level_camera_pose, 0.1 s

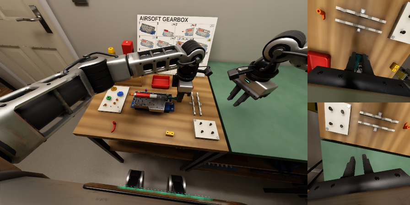R 318 336 274, 0 100 0, -32 0 95, 22. L 117 381 327, 0 100 0, -10 0 -99, 18. Base. Head 6 52. Camera 438, 0 79 62, 100 0 0
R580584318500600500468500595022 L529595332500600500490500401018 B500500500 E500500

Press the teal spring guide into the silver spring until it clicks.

L527595332500600500490500401000
